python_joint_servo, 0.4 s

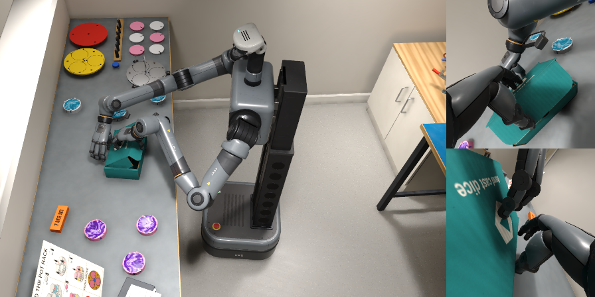R joints 64 6 -37 49 80 -59 -49, 669 135 908, 4 24 -97, 16 96 24, 63, tips 16 7 124, 27 86 125, 6 86 124, -16 86 121. L joints 26 45 -29 127 35 -85 42, 546 134 981, -1 -5 -100, -97 24 -1, 83, tips 17 4 123, 28 -97 124, 6 -94 124, -17 -93 121. Torso joints 656. Base. Camera 165 1240 2408, -1 -62 -79, -100 -5 5
right.servo_j([1.110, 0.110, -0.650, 0.863, 1.393, -1.029, -0.852])
right.gripper.move(0.063)
right.move_thumb(0.016, 0.007, 0.124)
right.move_index(0.027, 0.086, 0.125)
right.move_middle(0.006, 0.086, 0.124)
right.move_ring(-0.016, 0.086, 0.121)
left.servo_j([0.462, 0.778, -0.504, 2.209, 0.619, -1.482, 0.729])
left.gripper.move(0.083)
left.move_thumb(0.017, 0.004, 0.123)
left.move_index(0.028, -0.097, 0.124)
left.move_middle(0.006, -0.094, 0.124)
left.move_ring(-0.017, -0.093, 0.121)
torso.move(0.656)
base.move(0.000, 0.000, 0.000)

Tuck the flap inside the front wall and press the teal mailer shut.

right.servo_j([1.109, 0.109, -0.650, 0.862, 1.392, -1.025, -0.852])
right.move_thumb(0.017, 0.007, 0.124)
right.move_index(0.027, 0.087, 0.125)
left.servo_j([0.468, 0.773, -0.512, 2.200, 0.617, -1.475, 0.723])
left.gripper.move(0.063)
left.move_thumb(0.017, -0.005, 0.124)
left.move_index(0.028, -0.092, 0.126)
left.move_middle(0.006, -0.092, 0.124)
left.move_ring(-0.017, -0.089, 0.121)
